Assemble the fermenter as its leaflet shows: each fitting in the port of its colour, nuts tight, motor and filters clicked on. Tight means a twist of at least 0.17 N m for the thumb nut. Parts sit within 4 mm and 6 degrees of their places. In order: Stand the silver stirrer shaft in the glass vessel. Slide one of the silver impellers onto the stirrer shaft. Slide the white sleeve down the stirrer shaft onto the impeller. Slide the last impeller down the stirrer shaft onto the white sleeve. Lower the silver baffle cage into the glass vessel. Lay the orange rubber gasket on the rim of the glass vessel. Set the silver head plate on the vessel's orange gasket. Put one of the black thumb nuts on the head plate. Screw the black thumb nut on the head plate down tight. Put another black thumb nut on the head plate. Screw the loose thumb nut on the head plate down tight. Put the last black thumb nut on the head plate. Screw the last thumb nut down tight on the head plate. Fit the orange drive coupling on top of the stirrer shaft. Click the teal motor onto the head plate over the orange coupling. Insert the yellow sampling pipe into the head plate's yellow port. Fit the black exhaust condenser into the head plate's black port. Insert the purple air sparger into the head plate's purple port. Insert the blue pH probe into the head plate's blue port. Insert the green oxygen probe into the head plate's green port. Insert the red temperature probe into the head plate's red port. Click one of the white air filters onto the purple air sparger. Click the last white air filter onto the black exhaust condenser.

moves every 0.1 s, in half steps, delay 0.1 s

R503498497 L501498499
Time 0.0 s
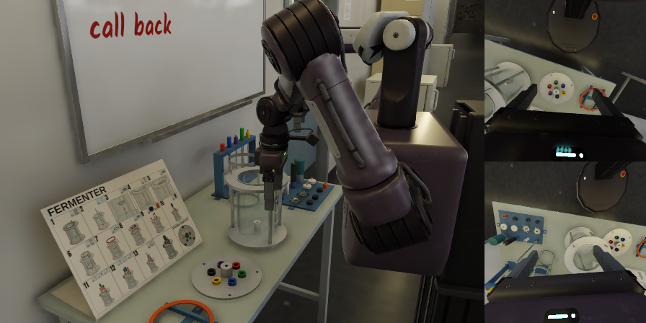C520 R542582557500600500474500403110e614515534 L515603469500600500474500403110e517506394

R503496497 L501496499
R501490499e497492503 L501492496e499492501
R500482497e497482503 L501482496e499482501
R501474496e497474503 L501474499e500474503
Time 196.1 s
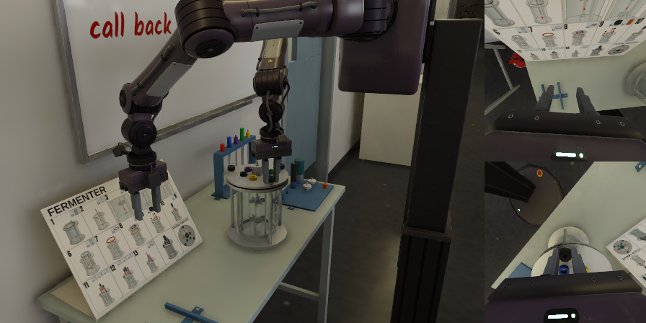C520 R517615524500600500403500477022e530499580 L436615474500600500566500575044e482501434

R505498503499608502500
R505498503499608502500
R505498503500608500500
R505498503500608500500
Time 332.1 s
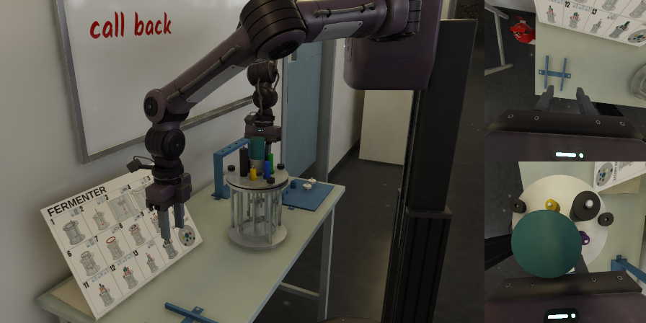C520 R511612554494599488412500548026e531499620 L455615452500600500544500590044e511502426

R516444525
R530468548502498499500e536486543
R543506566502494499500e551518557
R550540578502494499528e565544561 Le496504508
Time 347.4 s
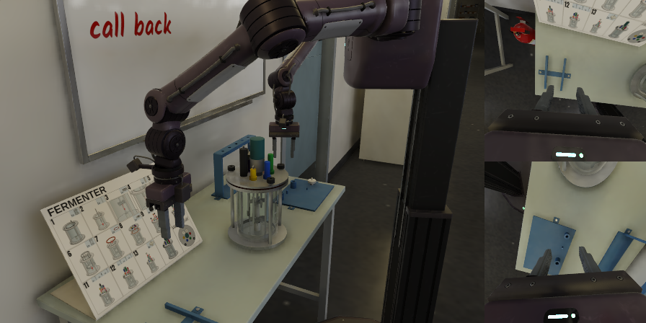C520 R536625606500600499401501510054e573506648 L455615453500600500544500590044e511502426

R563550565501522502500
R563550565500522500500
R561550566500522500500
R558550566500522500500
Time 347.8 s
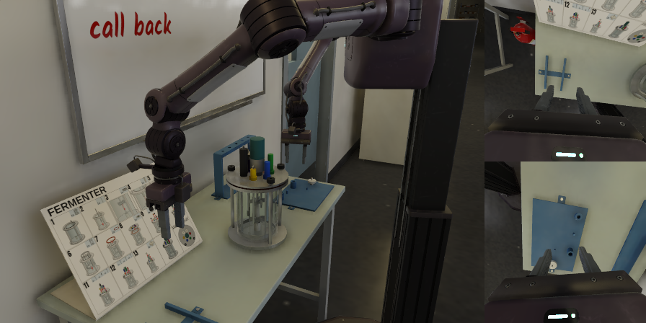C520 R550637620500600500403500526054e585507650 L455615453500600500544500590044e511502426

R560550565500520500500
R560550565501518502500e517514499
R557550562501518502500e510522497
R554548554500516500500
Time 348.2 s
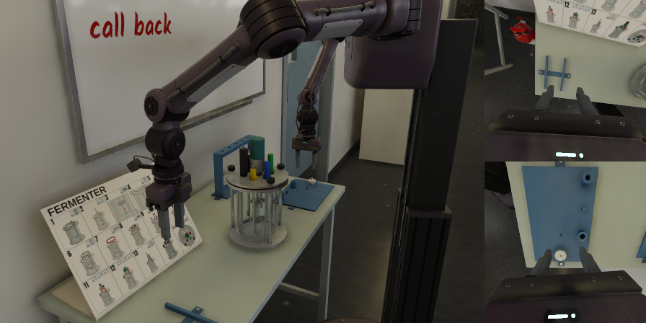C520 R563648635500600500409500541054e590509650 L455615453500600500544500590044e511502426

R539540540500512500500
R526528525
R513514510501502502500
hold
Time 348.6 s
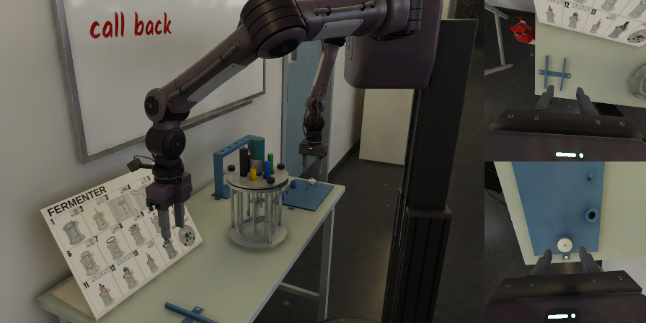C520 R570657643500600500412500547054e589513649 L455615453500600500544500590044e511502426

hold
hold
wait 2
R500498497
hold
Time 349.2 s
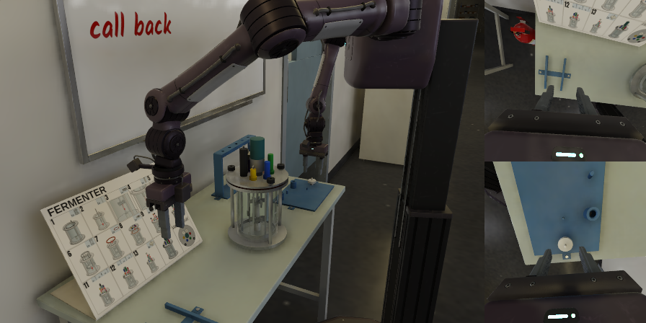C520 R571657643500600500412500548054e589514649 L455615453500600500544500590044e511502426

R500498497
hold
hold
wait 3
R502524499
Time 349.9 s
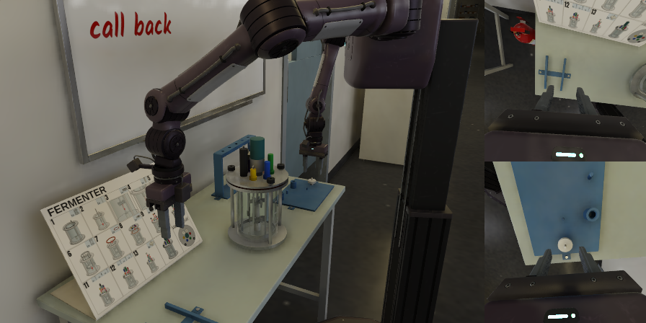C520 R570657643500600500412500548054e589514649 L455615453500600500544500590044e511502426

R500546497
R502548496
R502540499
R502524499
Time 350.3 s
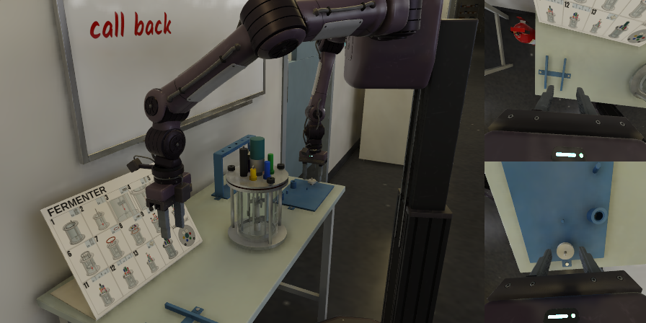C520 R570666643500600500412500548054e584520647 L455615453500600500544500590044e511502426

hold
hold
R502498499500500500460
R502498499500500500460
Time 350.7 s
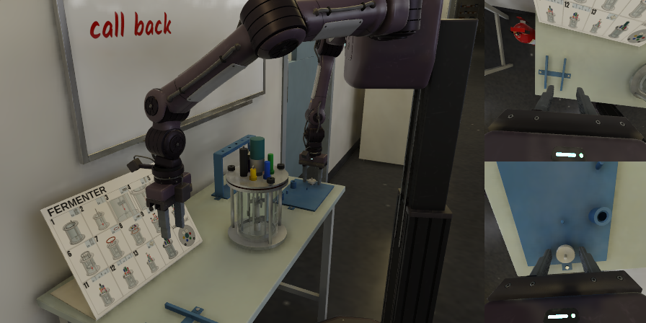C520 R570668643500600500412500548054e583523646 L455615453500600500544500590044e511502426

R500498500500500500460
hold
hold
R503498497500500500460
R502498499500500500490
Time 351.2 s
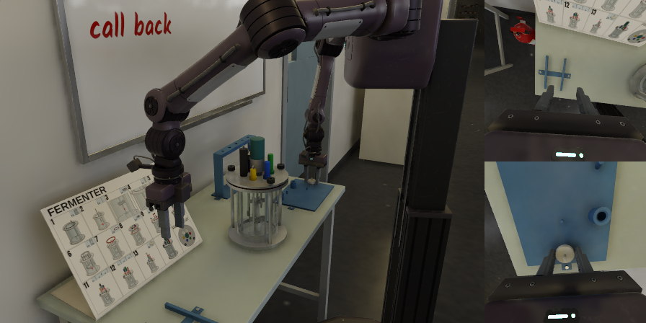C520 R570668643500600500412500548035e583523646 L455615453500600500544500590044e511502426

R502498499500500500490
R502500499500500500490
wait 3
R502498499
hold
hold
R496470495500502500500
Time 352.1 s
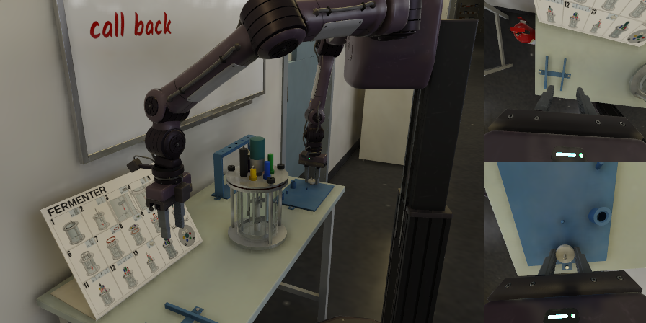C520 R570668643500600500412500548034e583523646 L455615453500600500544500590044e511502426

R485442492
R459430480500506503500
R440432469500510500500
R428434461500510500500
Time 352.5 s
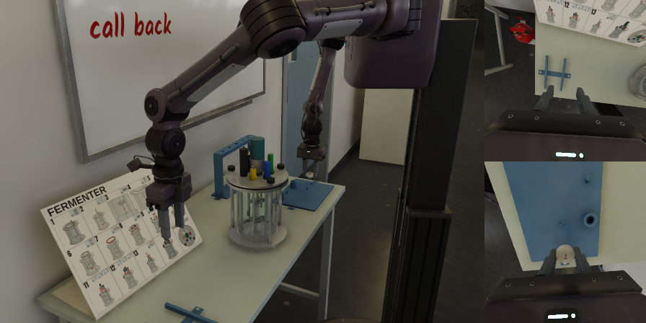C520 R566658641499600500413500550034e587515649 L455615453500600500544500590044e511502426

R425438458500512500500
R427440454500512500500
R429442450500512500500
R432444448500512500500
